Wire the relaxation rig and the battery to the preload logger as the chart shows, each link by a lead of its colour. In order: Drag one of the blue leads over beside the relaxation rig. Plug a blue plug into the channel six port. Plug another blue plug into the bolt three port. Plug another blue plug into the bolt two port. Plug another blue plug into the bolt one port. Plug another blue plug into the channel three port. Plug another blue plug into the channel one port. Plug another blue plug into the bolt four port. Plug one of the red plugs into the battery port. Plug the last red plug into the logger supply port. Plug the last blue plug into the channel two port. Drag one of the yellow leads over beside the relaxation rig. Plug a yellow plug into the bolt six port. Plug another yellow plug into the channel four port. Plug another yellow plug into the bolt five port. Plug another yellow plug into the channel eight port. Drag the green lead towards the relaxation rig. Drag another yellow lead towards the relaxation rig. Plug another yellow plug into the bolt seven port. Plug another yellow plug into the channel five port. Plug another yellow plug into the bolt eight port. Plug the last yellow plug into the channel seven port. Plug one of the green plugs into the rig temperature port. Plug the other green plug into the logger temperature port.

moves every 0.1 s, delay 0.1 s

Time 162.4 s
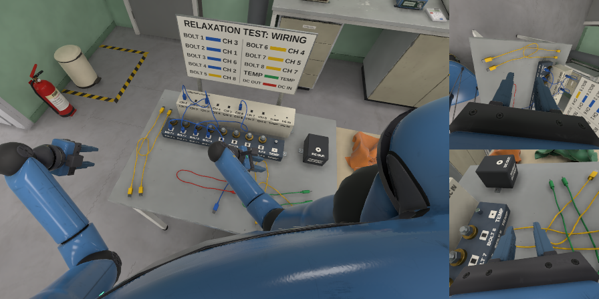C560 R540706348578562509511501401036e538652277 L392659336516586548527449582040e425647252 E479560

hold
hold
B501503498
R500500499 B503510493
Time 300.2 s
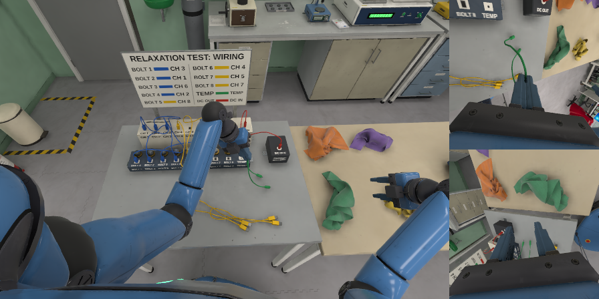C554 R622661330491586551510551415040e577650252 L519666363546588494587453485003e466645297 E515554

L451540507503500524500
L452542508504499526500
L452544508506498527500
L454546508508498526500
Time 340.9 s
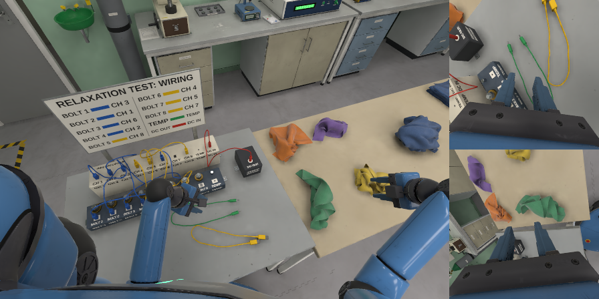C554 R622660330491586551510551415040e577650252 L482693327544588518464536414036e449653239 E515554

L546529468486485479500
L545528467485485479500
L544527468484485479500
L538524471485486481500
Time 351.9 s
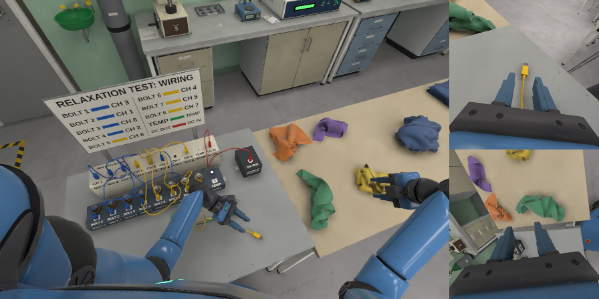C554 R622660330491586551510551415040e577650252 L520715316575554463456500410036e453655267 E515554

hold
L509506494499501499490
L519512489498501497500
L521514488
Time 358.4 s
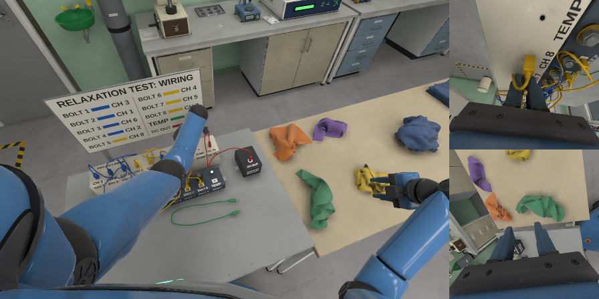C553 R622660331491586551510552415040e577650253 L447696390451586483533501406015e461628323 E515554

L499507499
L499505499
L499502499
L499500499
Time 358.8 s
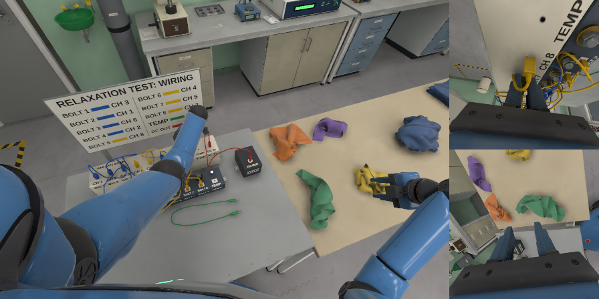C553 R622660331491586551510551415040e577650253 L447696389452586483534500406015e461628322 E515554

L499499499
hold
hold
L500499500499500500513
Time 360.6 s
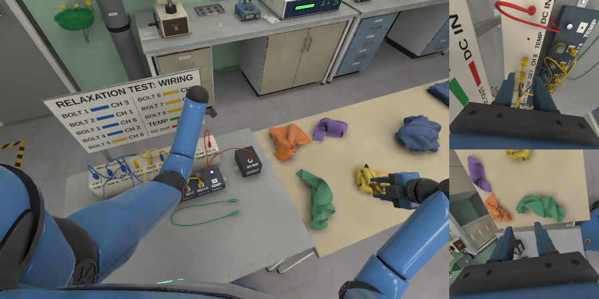C554 R622661330491586551510551415040e577650252 L462675391475597501526507404036e461635314 E515554

L542502462504510468500
L539508454499510470500
L535516451496510471500
L532523451494509473500
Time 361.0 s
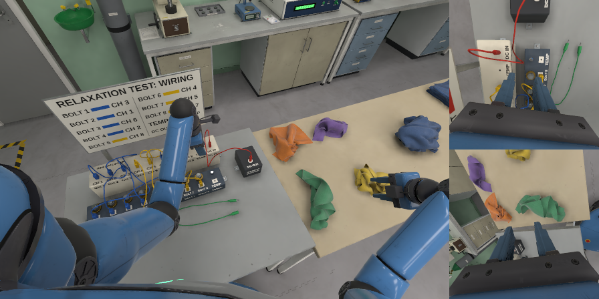C554 R622660330491586551510551415040e577650252 L480674376521597509515505401036e456646297 E515554

L527533456495508474500
L522542461497506474500
L516549467500502475500
L512551473502499478500
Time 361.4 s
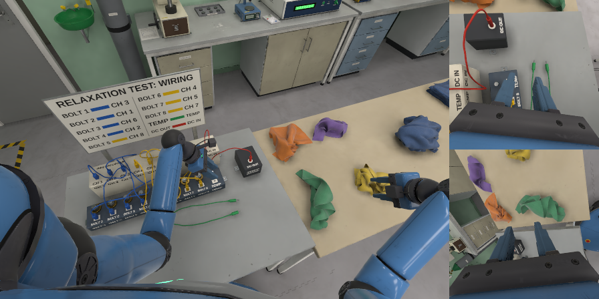C554 R622660330491586551510551415040e577650252 L492688356558582498502496400036e452653279 E515554

L509548480502497482500
L507541486503495486500
L504532491503495491500
L502523494502496494500
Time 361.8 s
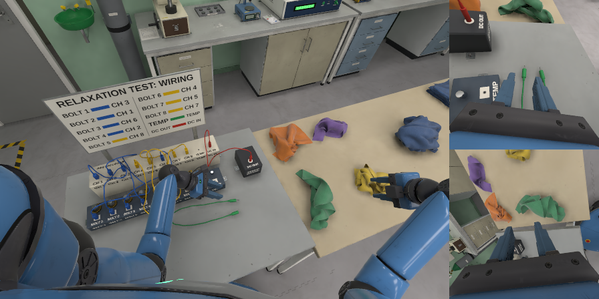C554 R622660330491586551510551415040e577650252 L496708348578562503505499400036e451655268 E515554

L500512497501497497500
hold
hold
hold
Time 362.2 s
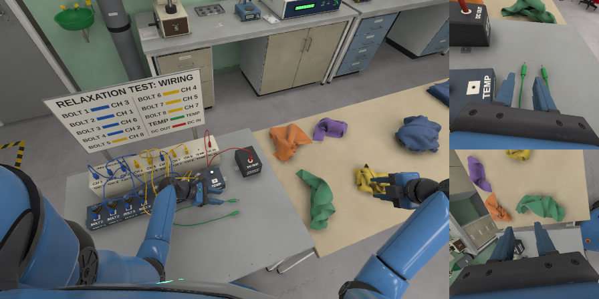C554 R622660330491586551510551415040e577650252 L497715346581558507509500400036e450655266 E515554

L511507501500500500487
L522513502500499500500
L524515502
L521515502
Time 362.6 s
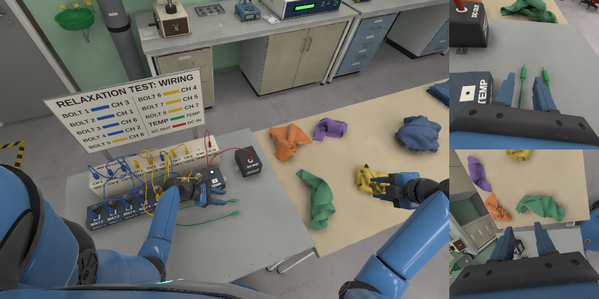C554 R622660330491586551510551415040e577650252 L502718346581558508510500400036e451655267 E515554

L516512501
L510508501
L505504501
hold
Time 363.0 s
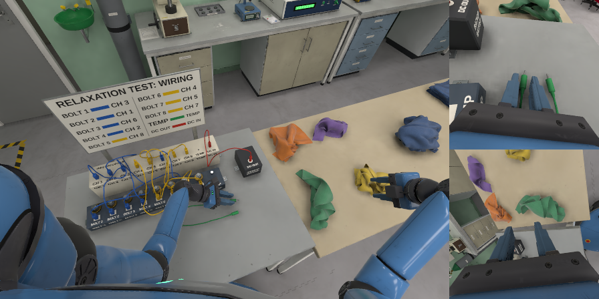C554 R622661330491586551510551415040e577650252 L508723347581558508510500400023e452654271 E515554

hold
L499500499500500500477
hold
L500500500
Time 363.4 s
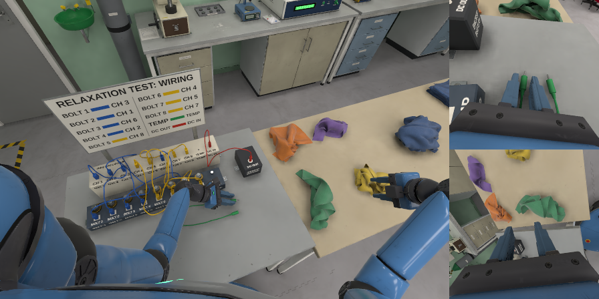C554 R622660330491586551510551415040e577650252 L509723347581558508510500400023e452654271 E515554

hold
hold
hold
hold
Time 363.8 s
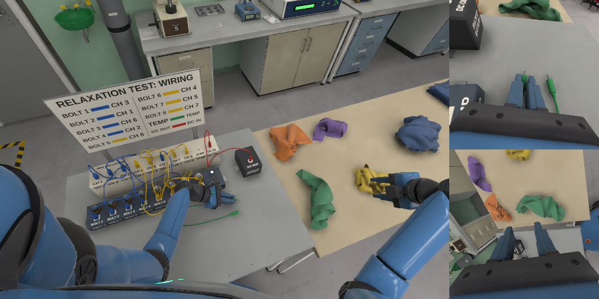C554 R622660330491586551510551415040e577650252 L509723347581558508510500400011e452654271 E515554

hold
L500487500
L499473500501501501500
L496461501505508507500
L492454502510516513500
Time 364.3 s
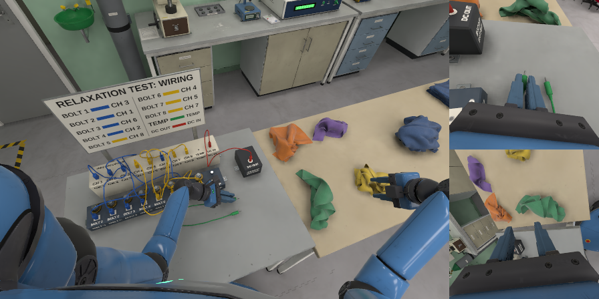C554 R622661330491586551510551415040e577650252 L509718347581559508509501400011e452654268 E515554

L489455502514520518500
L488460502515521521500
L487463502515522522500
L486464503515522523500
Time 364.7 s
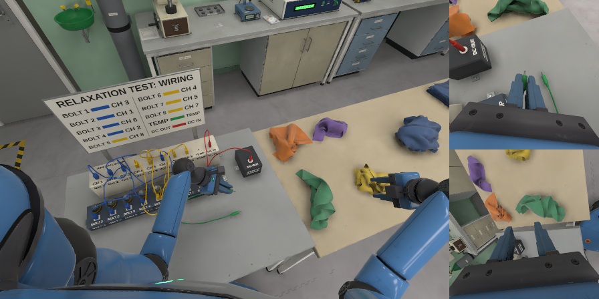C554 R622660330491586551510551415040e577650252 L505699348564577502480519404011e452654268 E515554

L486467505516520523500
L486473507517519524500
L485485513517518524500
L485498519518517525500
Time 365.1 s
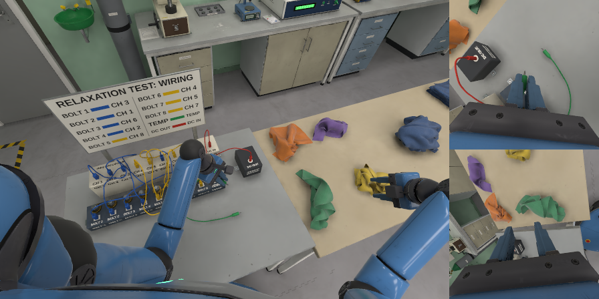C554 R622660330491586551510551415040e577650252 L498685350535593508444527421011e455654272 E515554

L487511522518516525500
L490520522519515525500
L491526520519515525500
L492529518518515525500
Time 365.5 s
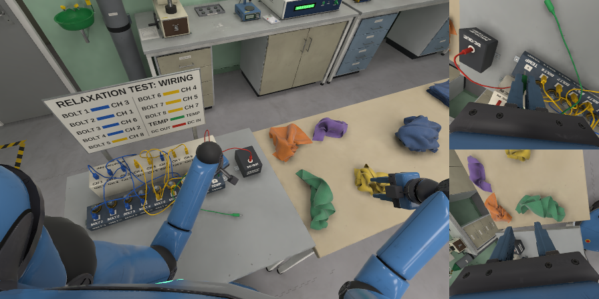C554 R622660330491586551510551415040e577650252 L493687358507596526421521442011e457654272 E515554

L494531514515514521500
L496532510511511515500
L498528505506506508500
L500522501
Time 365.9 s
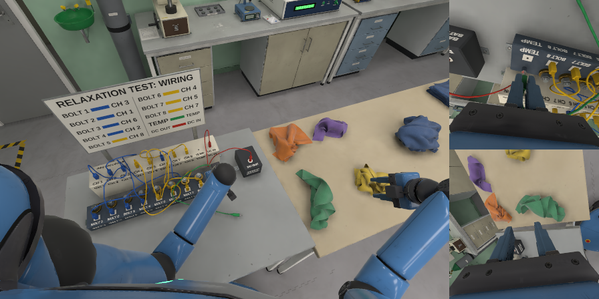C554 R622660330491586551510551415040e577650253 L490701366482584551406501465011e457654269 E515554

L500513500
hold
hold
hold
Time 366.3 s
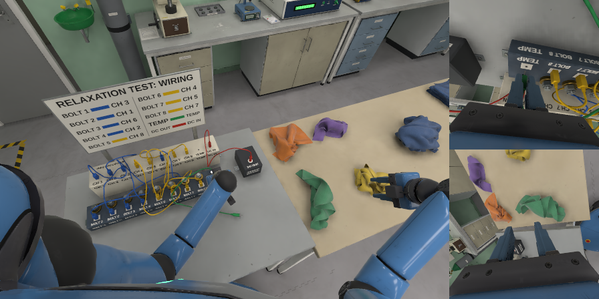C554 R622660330491586551510551415040e577650252 L490708366482583553406500467011e457654268 E515554

hold
hold
L500501499
L499503499
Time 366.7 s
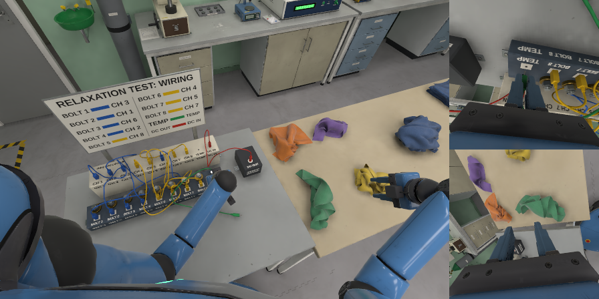C554 R622660330491586551510551415040e577650252 L490708366482583553406500467011e457654268 E515554

L499505499
L499505499
L500505499
L500505500
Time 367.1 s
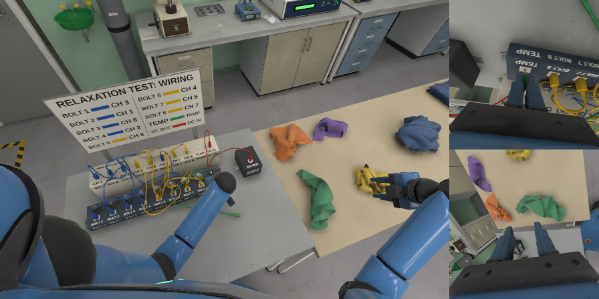C554 R622660330491586551510551415040e577650252 L489710366482583553406500467011e456654268 E515554

L500505500
L500506500500499500500
L500507500
L500508500
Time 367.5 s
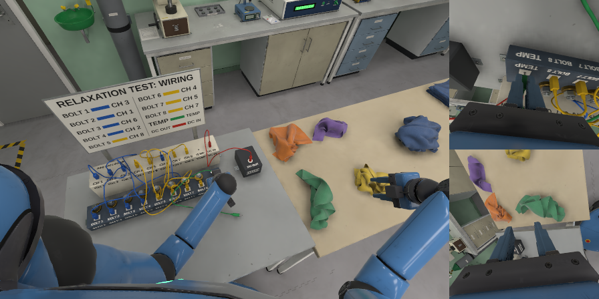C553 R622660331491586551510551415040e577650253 L489711366481583553406500466011e457654268 E515554

L500509500
L499511499
L499512499
L499514499
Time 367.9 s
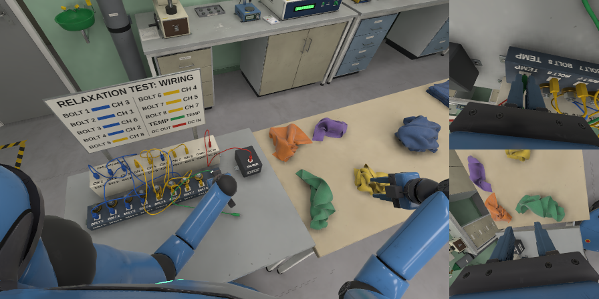C553 R622660331491586551510552415040e577650253 L490713366481582554406500466011e457654269 E515554

L499513500
L499507500
L499505500
L499502500
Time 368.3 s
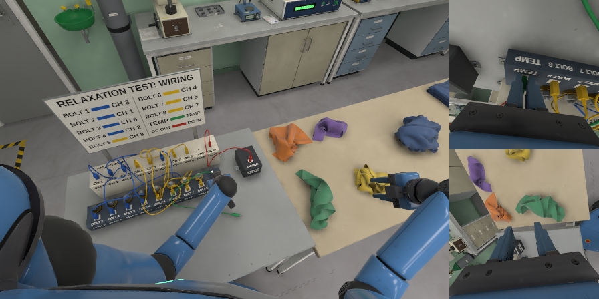C553 R622660331491586551510552415040e577650253 L489714366481582554406500466011e457654269 E515554

L499500501
L499498501
L500498501500500500500
hold
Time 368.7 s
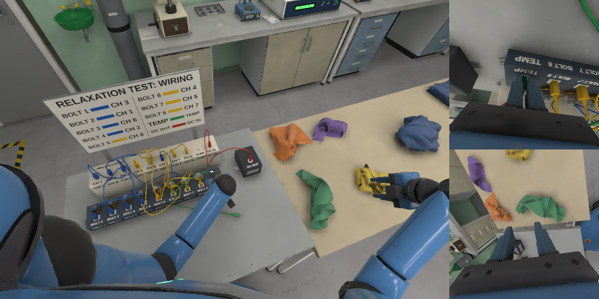C554 R622660330491586551510551415040e577650252 L489714365481583552406500466011e457654268 E515554

hold
L500499500500500500513
L500500500
hold
hold
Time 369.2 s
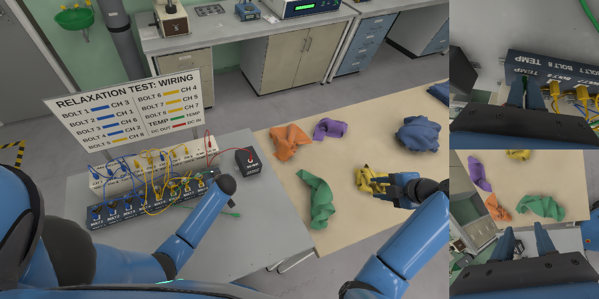C554 R622660330491586551510551415040e577650252 L489714365481583552406500466011e457654268 E515554

hold
hold
hold
hold
L502489493
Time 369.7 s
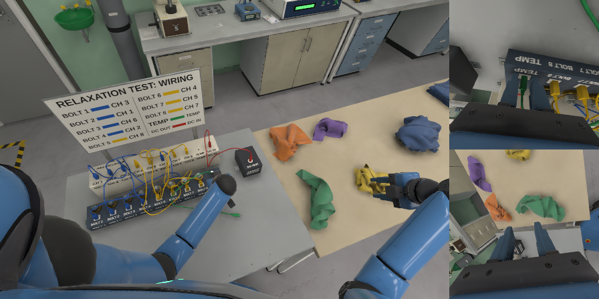C554 R622660330491586551510551415040e577650252 L489714365481583552406500466024e457654268 E515554

L505476487500499500500
L509464481497495495500
L511457476493490488512
L512460476488484482500
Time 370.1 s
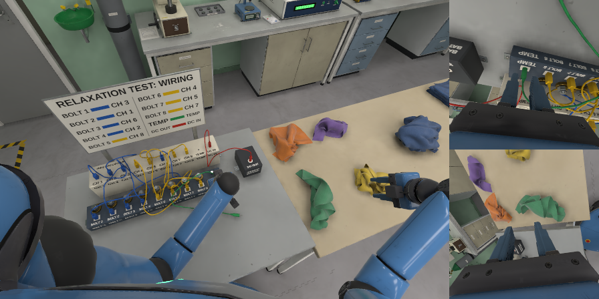C554 R622660330491586551510551415040e577650252 L492702359483586549408504461024e456655266 E515554

L512469477483481478500
L513481474480481476500
L513494470478482477500
L510510472477483477500
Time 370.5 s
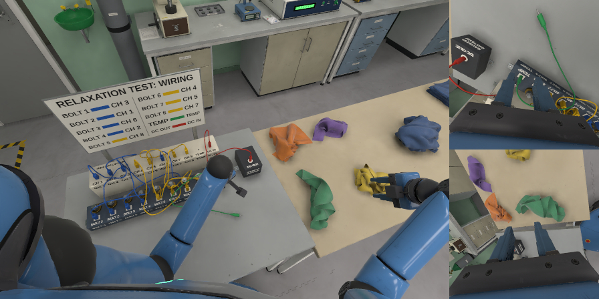C554 R622661330491586551510551415040e577650252 L498690347504597523426518435036e456654267 E515554

L507523475477483477500
L504531479478482476500
L502533483480482476500
L501532487481481475500
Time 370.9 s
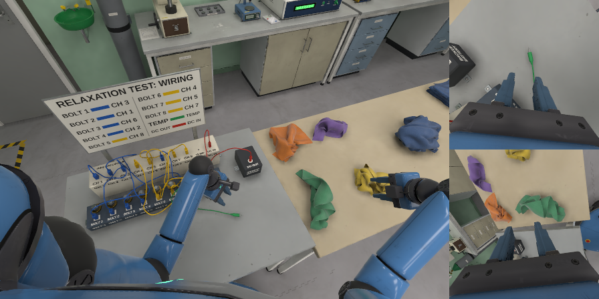C554 R622660330491586551510551415040e577650252 L501701337536593495453514413036e453655266 E515554

L500528489483482475500
L499521493486485477500
L499516495489488479500
L499510498493491484500
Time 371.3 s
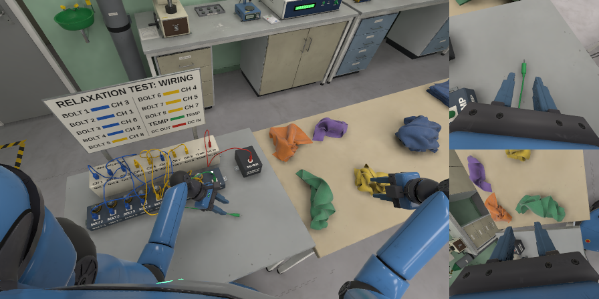C554 R622660330491586551510551415040e577650252 L501712333569571488479503402036e451655262 E515554

L499506499496493489500
L499503500499496494500
hold
hold
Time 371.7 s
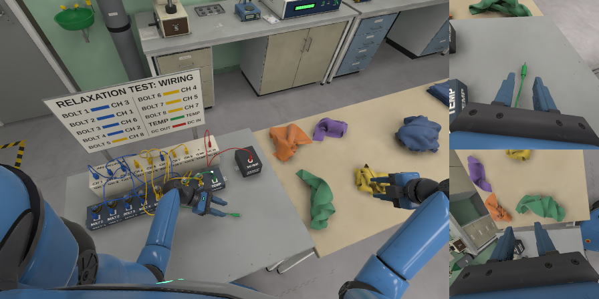C554 R622660330491586551510551415040e577650252 L500715333580559491488500401036e451655262 E515554

hold
L510507498499501499487
L520513497499502498500
L523515497
L521515498500501499500
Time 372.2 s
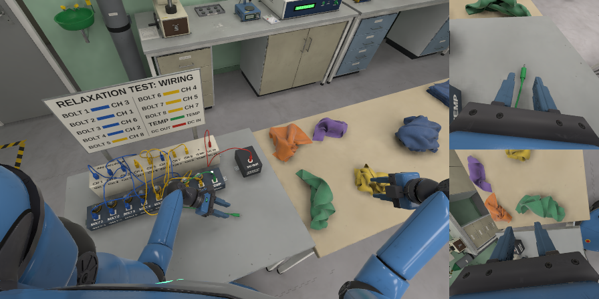C554 R622660330491586551510551415040e577650252 L505718332581558489487500401036e451655264 E515554

L515512498
L510508498
L505504499
hold
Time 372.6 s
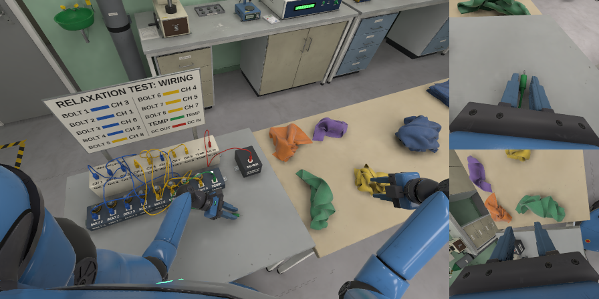C554 R622661330491586551510551415040e577650252 L512723331581557488486500401023e452655267 E515554

hold
L500500500500499500477
hold
hold
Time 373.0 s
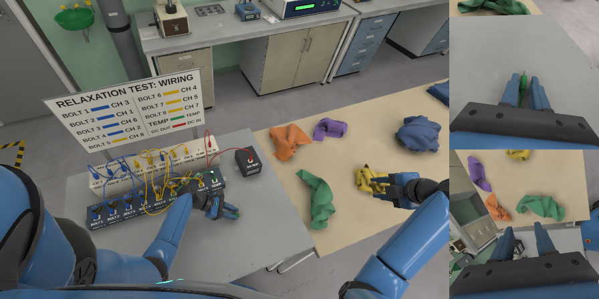C554 R622660330491586551510551415040e577650252 L512724331581557489486500401023e452655267 E515554

hold
hold
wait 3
L500485500
L499470502501501501500
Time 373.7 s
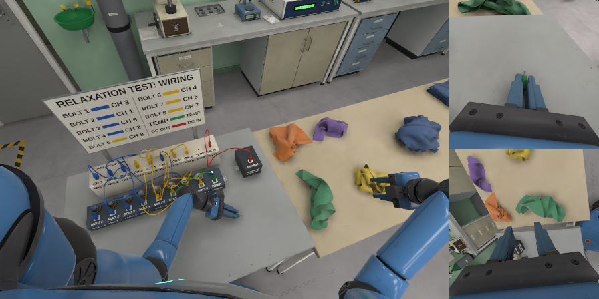C554 R622660330491586551510551415040e577650252 L512724331581557489486500401011e452655267 E515554

L496456508503503505500
L492446517505505510500
L487444525508506513500
L484447532510507514500
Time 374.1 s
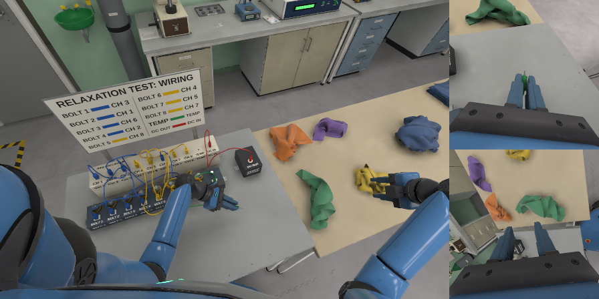C554 R622660331491586551510551415040e577650253 L510705335575565489483503402011e451655264 E515554

L481452537511507516500
L478455541512507518500
L476460545513507520500
L473465548514507522500
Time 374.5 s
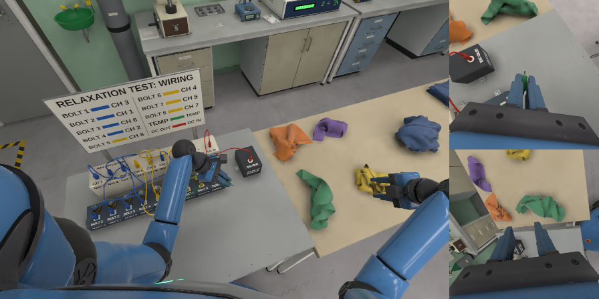C554 R622660330491586551510551415040e577650252 L502684350557582495471514405011e454653277 E515554

L471471550515506525500
L469476552516506528500
L468482552516506533500
L467490550515506536500
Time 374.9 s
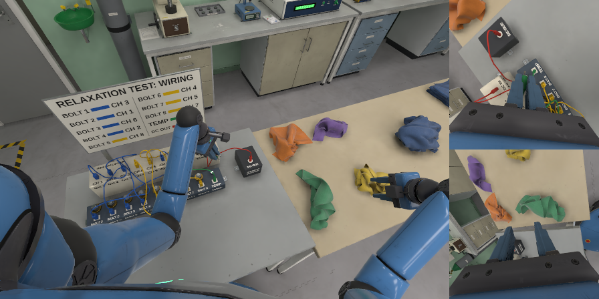C554 R622660330491586551510551415040e577650252 L489671372524596511455521413011e459647295 E515554

L469510545513506537500
L472530539511507536500
L478539529509507530500
L485538518506505522500
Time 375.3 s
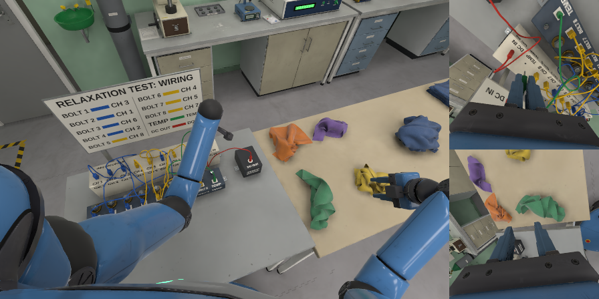C554 R622661330491586551510551415040e577650252 L476675392474592529439508421011e466643302 E515554

L492532508504503512500
L498524502
L500514500
hold
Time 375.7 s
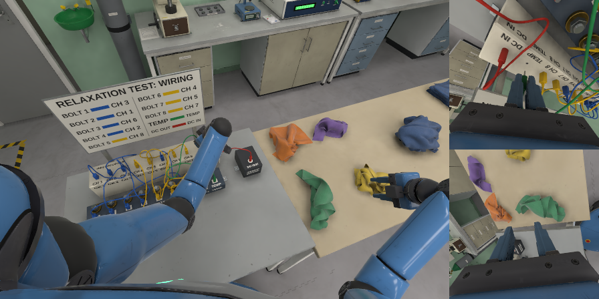C554 R622660330491586551510551415040e577650252 L472689397457583537435500424011e467643301 E515554

L500501499
hold
hold
hold
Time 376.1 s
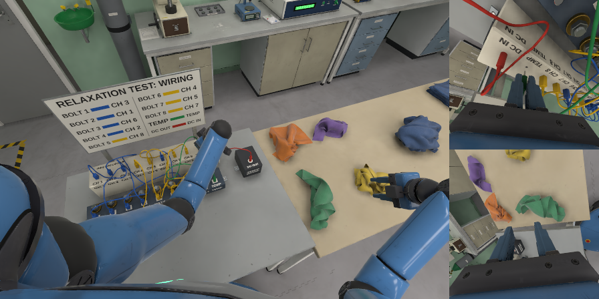C554 R622660330491586551510551415040e577650252 L472690397457583537435500424011e467643301 E515554

L500501500
L499503499499500500500
L498504499
L499505499
L500505499
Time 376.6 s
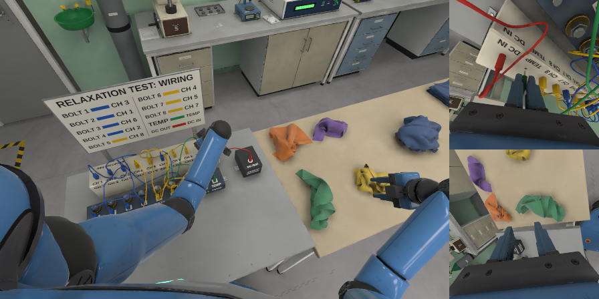C554 R622660330491586551510551415040e577650252 L471691397457583536435499424011e467643301 E515554

L500505500
L500505500
L500508500
L499510499
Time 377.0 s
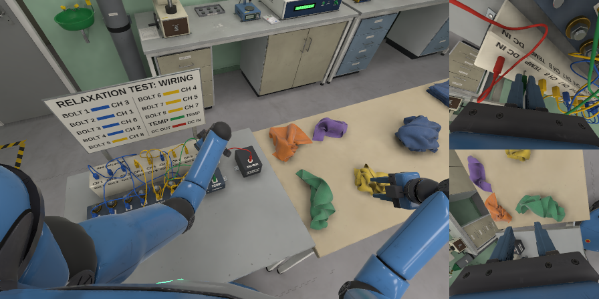C553 R622660331491586551510552415040e577650253 L471693397457583537435500424011e467643301 E515554

L499508499
L499508499
L499510499
L499513499
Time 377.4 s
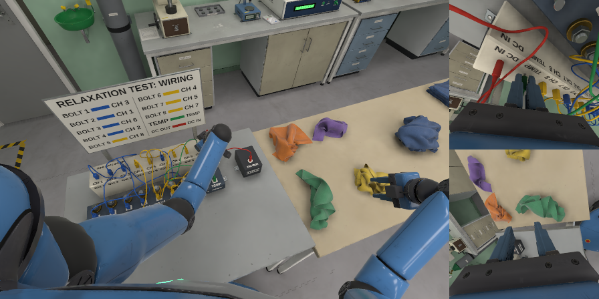C553 R622660331491586551510551415040e577650253 L471695397457582537435500424011e467643301 E515554

L499514499
L499513499
L499508500
L499504500
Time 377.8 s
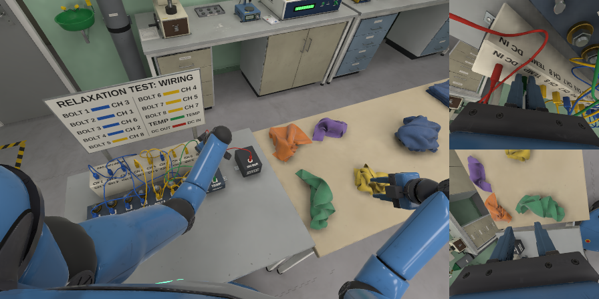C553 R622660331491586551510552415040e577650253 L472697397457582537435500424011e467643301 E515554

L498502500
L498499501
L498498501
L499498501
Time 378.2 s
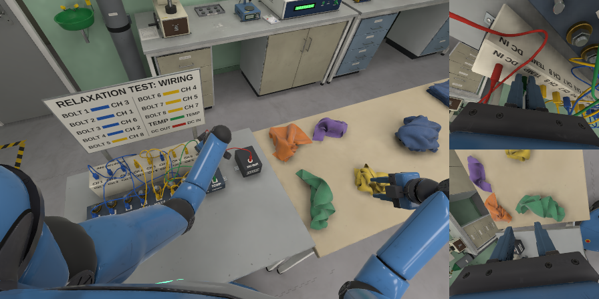C554 R622660330491586551510551415040e577650252 L472696396457583536435500424011e467643301 E515554

hold
hold
L500499501500500500513
L500500501
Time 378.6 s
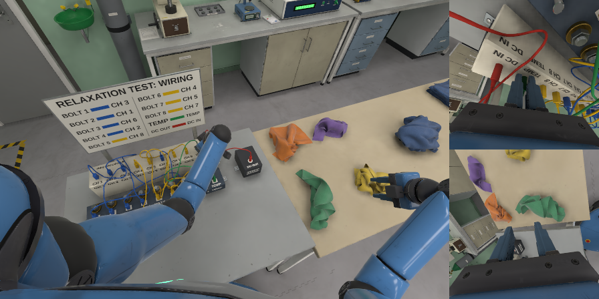C554 R622660330491586551510551415040e577650252 L472696396458583536435499424011e467643301 E515554

hold
L500500500
L500500500499500500500
hold
